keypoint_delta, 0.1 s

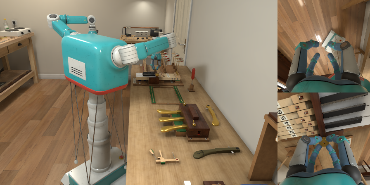R 147 516 1629, 0 100 0, -58 0 82, 20, tips 0 -16 122, 17 0 122, 0 17 122, -16 0 123. L -380 391 1830, 1 100 1, 87 -1 50, 36, tips 0 25 123, 25 0 123, 0 -24 123, -25 0 123. Base. Camera 1460, 1 41 91, 100 -2 0

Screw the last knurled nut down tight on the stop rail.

R500499499490501512512501489t500512494i482500491m500482491r519500490 L500500500504500502496500497t500500500i500500500m500500500r500500500
